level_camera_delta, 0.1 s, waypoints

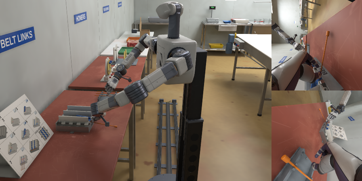R -221 781 1958, -55 83 6, -11 0 -99, 7, tips 15 31 124, 15 63 125, 6 43 74, -10 40 66, -21 40 59. L -264 795 1530, -56 73 38, -56 0 -83, 5, tips 15 -33 124, 15 -61 125, 6 -43 74, -10 -40 66, -21 -39 59. Base. Camera 848, 0 36 93, 100 0 0

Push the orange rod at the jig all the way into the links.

R499500521500500500501t500500500i500500500m500500500r500500500l499500499 L499502501500499500501t500500500i501500500m500500500r500500500l501500500 B500500500
